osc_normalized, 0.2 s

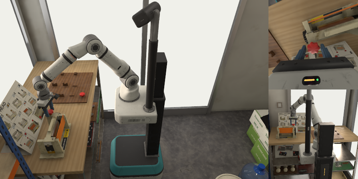R 571 258 163, -1 0 -100, 21 98 0, 52. Base. Camera 84 1231 1099, -4 -78 -62, -100 4 1

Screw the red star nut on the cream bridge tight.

[-0.002, -0.001, -0.002, 0.000, 0.000, 0.226, 0.31, 0.000, 0.000, 0.000]
